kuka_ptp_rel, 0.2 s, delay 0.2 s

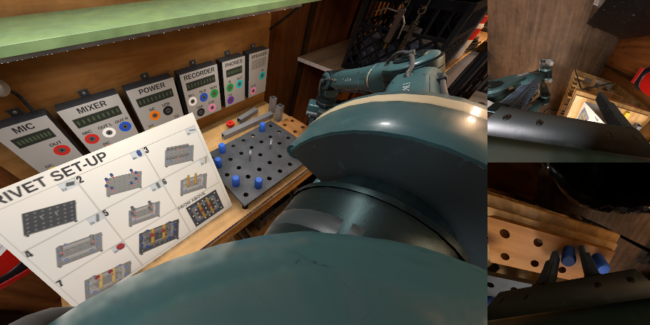R joints 76 88 -110 53 -68 64 30, 273 -728 50, 0 0 -100, -94 -34 0, 37. L joints -3 99 5 142 -83 84 -42, 272 309 213, 1 -1 -100, 100 -7 1, 110. Torso joints 464. Base. Head -49 48. Camera 81 -59 550, 44 -50 -74, -75 -66 0

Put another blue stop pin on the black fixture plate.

R: PTP_REL {A1 0.07, A2 -0.08, A3 0.03, A4 0.22, A5 -0.70, A6 0.07, A7 0.60}
R: GRIP(0.0)
